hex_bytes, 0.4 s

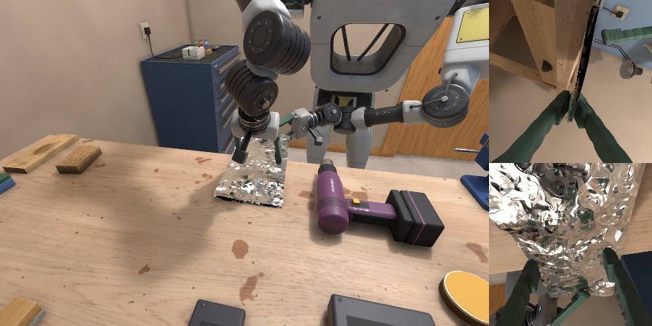R 35 345 547, 10 87 49, -98 0 21, 91. L 61 373 710, -92 13 -38, -4 -97 -22, 1. Camera 391, -1 56 83, 100 1 0

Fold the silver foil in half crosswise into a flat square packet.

88E7FE90280080080043880C91680E93780A662FEC
